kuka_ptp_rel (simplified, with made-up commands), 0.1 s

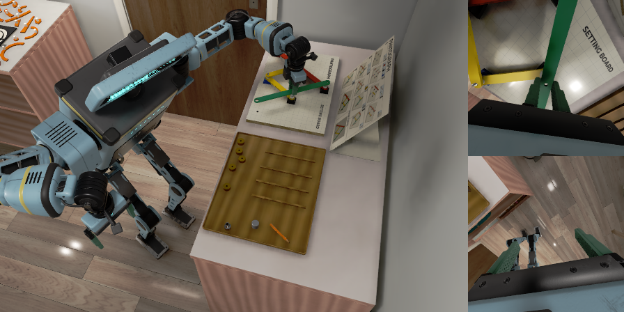R joints 19 125 30 118 127 -86 40, 394 -338 236, 0 0 -100, 0 -100 0, 110. L joints 115 88 -76 100 -89 98 67, 419 551 93, 0 0 -100, 83 -57 0, 22. Torso joints 346. Base. Camera 994 -493 1239, -39 45 -80, 78 62 -4

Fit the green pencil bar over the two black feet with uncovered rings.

L: PTP_REL {A1 -0.18, A2 0.14, A3 -0.13, A4 -0.11, A5 0.00, A6 -0.31, A7 0.19}
L: GRIP(16.4)
